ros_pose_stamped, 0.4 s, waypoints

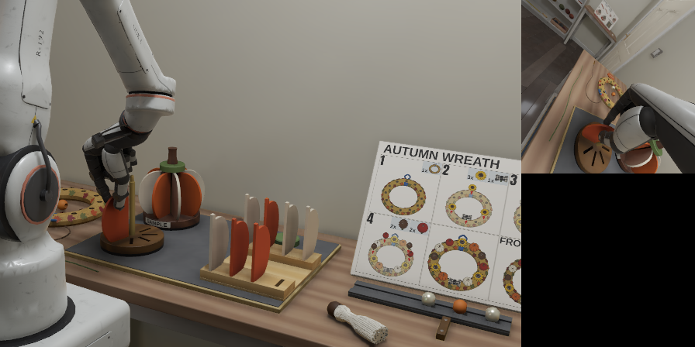R 525 212 933, 22 5 -98, 24 97 10, 4, tips 21 49 177, 22 85 178, 9 62 97, -14 57 87, -31 56 79. Base. Camera -471 -625 1365, 86 43 -27, 46 -89 5
pose: {position: {x: 0.5248, y: 0.2117, z: 0.9329}, orientation: {x: 0.124, y: 0.986, z: 0.037, w: 0.105}}
gripper: {position: 0.0036}
thumb: {thumb_x: 0.0208, thumb_y: 0.0485, thumb_z: 0.1767}
index: {index_x: 0.0221, index_y: 0.0846, index_z: 0.1783}
middle: {middle_x: 0.0091, middle_y: 0.0621, middle_z: 0.0971}
ring: {ring_x: -0.0140, ring_y: 0.0572, ring_z: 0.0865}
little: {little_x: -0.0308, little_y: 0.0559, little_z: 0.0787}
base: {forward: 0.0000, left: 0.0000, turn_left: 0.000}

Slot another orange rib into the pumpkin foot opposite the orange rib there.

pose: {position: {x: 0.5250, y: 0.1886, z: 0.9641}, orientation: {x: 0.114, y: 0.988, z: 0.034, w: 0.098}}
gripper: {position: 0.0038}
thumb: {thumb_x: 0.0210, thumb_y: 0.0482, thumb_z: 0.1767}
index: {index_x: 0.0218, index_y: 0.0852, index_z: 0.1783}
middle: {middle_x: 0.0089, middle_y: 0.0618, middle_z: 0.1015}
ring: {ring_x: -0.0141, ring_y: 0.0573, ring_z: 0.0905}
little: {little_x: -0.0300, little_y: 0.0563, little_z: 0.0817}
base: {forward: -0.0002, left: 0.0001, turn_left: 0.000}
